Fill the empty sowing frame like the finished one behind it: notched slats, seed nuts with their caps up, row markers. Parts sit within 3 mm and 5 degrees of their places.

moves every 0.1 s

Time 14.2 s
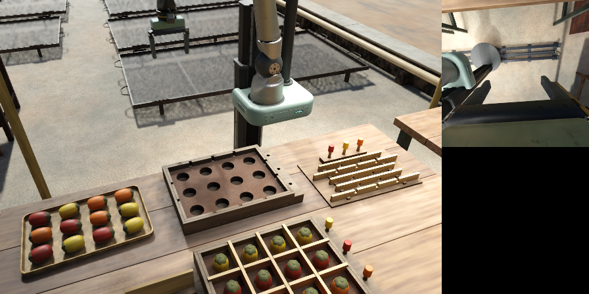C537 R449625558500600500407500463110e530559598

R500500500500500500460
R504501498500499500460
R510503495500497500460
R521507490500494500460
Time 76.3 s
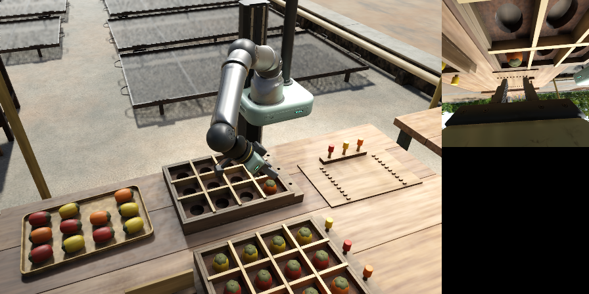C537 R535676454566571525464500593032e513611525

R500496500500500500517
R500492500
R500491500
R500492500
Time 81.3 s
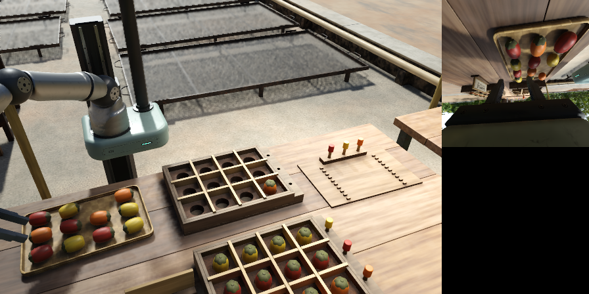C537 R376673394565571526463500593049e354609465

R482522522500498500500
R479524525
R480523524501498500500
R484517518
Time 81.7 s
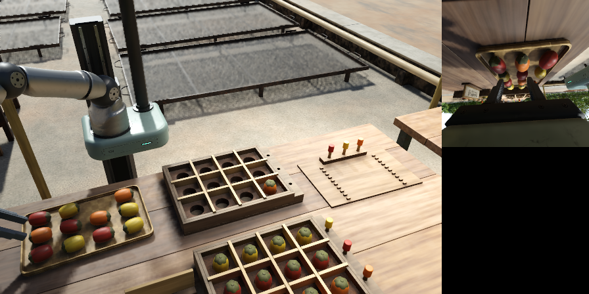C537 R366683405565571528460500592049e349607469

R490511511500499500500
R496505505
hold
R500500500
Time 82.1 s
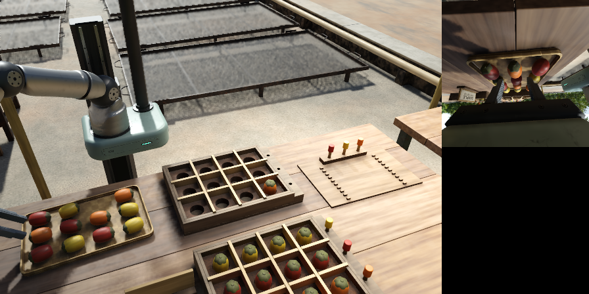C537 R364686407565571529459500591049e347606470

hold
R500501500
R503506501
R506512502
R507519502
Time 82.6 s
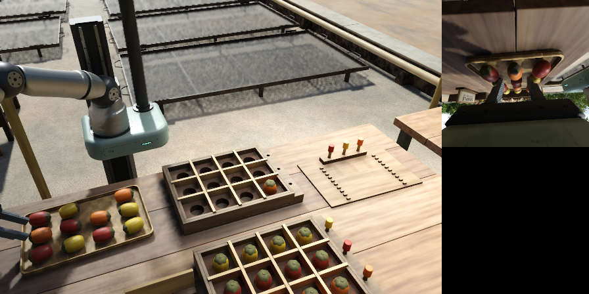C537 R365688408565571529459500591049e347607469

R507523503
R506519503
R504513501
R501507500
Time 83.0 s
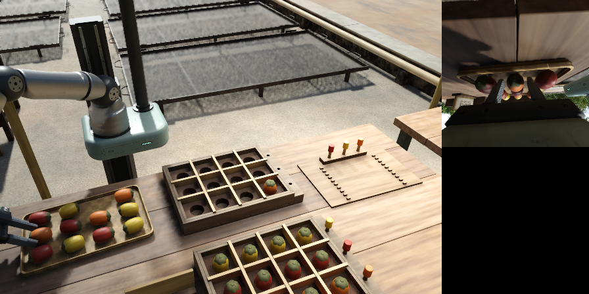C537 R368697409565571529459500591049e347609468

R500502500
hold
R500500500500500500484
hold
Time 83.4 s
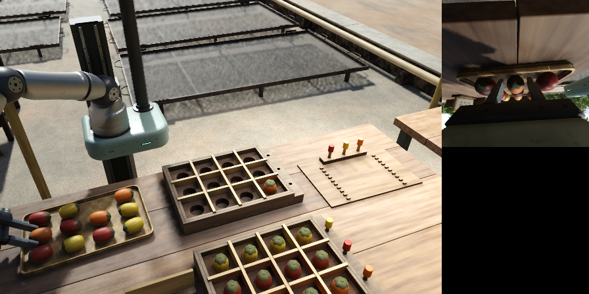C537 R368698409565571529459500591049e347610468

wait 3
R500500500500500500496
hold
hold
R500493500
R501483500499500502500
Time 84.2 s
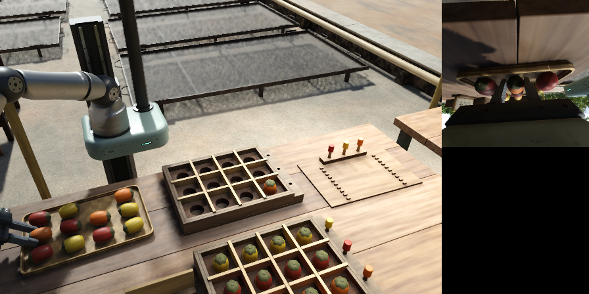C537 R368697409565571529459500591036e348609468

R505471501497500507500
R511463502496500512500
R522463505494500515500
R533469506493501517500
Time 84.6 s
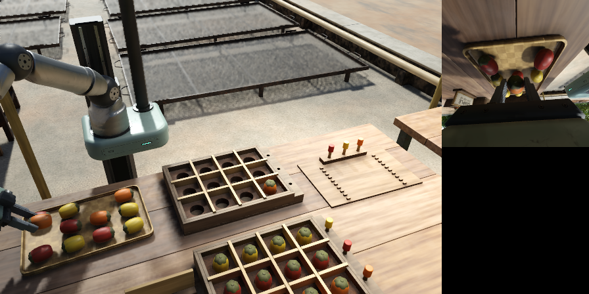C537 R373682410553582523460500592036e357593475

R542478508493501518500
R547487509494500518500
R548494509494500518500e539475522
R548498509493501518500e537480520
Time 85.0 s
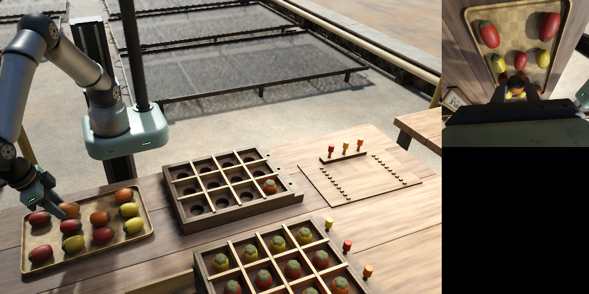C537 R392676414528595514461499592036e375578486

R549499510493500517500
R550500510493500517500
R549500509493501518500
R549500509493501518500
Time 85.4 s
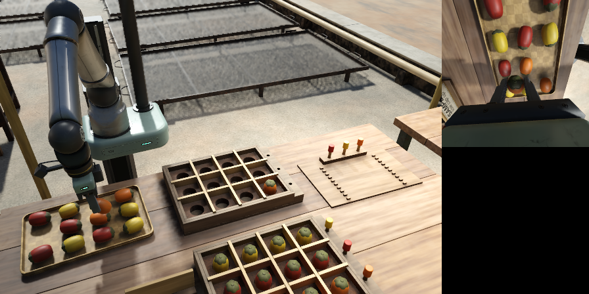C537 R414676419502600502462499593036e392573493

R549500509493500518500
R549500510493500518500
R549500510493501517500
R549500509493501517500
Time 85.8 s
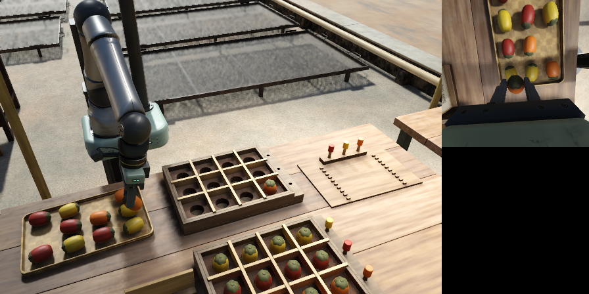C537 R433676423479597493462499593036e410574497

R549501509493501518500
R550500510493500518500
R550500510493500518500e546527499
R549500509493501518500
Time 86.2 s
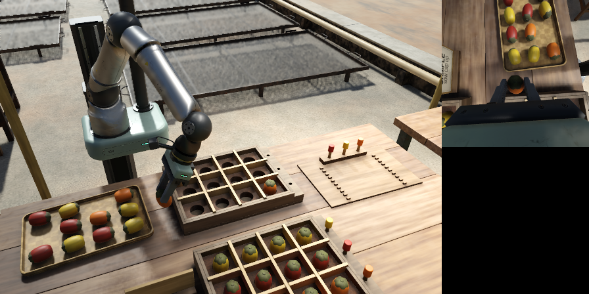C537 R457676428451585481464499593036e431584497

R546501508494501516500
R542501509494500514500
R531500506496500509500
R520500504498500504500
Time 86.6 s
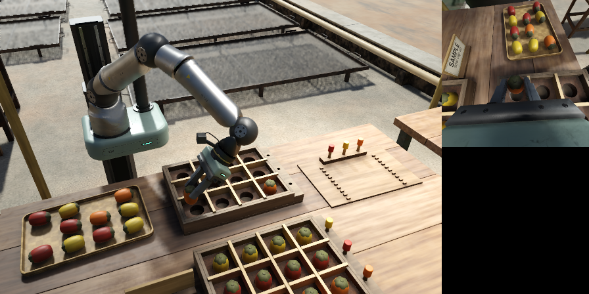C537 R475676432435572475465500594036e448598498

R508500502500500501500
hold
R500500499
hold
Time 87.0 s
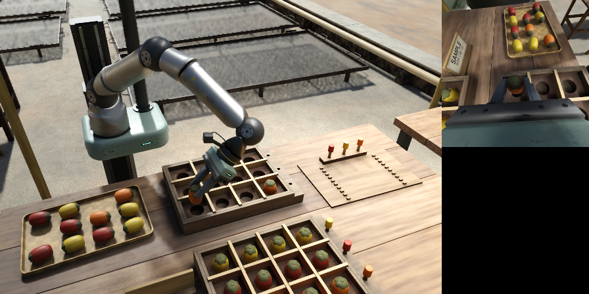C537 R477676432434571475465500594036e450600498

R500501500
R500508500500500501500
R501516500
R501525500500500501500
